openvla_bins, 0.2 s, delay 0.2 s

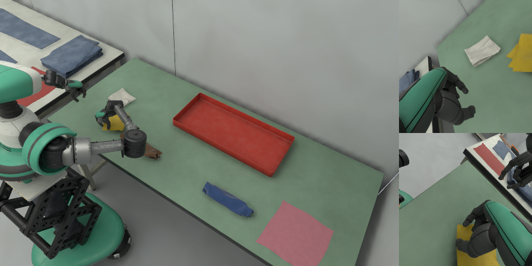R -516 -37 1649, -2 65 76, -88 -37 30, 16, tips 15 25 125, 15 69 125, 7 43 74, -10 40 66, -21 39 59. L -668 -197 1696, -2 66 75, -61 58 -53, 16, tips 15 -25 124, 15 -68 125, 6 -43 74, -10 -40 66, -21 -39 59. Base. Camera 1274, 3 -65 -76

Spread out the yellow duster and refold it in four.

128 129 129 129 119 118 41 128 128 128 128 128 128 128 128 128 128 128 128 128 128 128 128 128 128 128 128 128 42 128 128 128 128 128 128 128 128 128 128 128 128 128 128 128 128 128 128
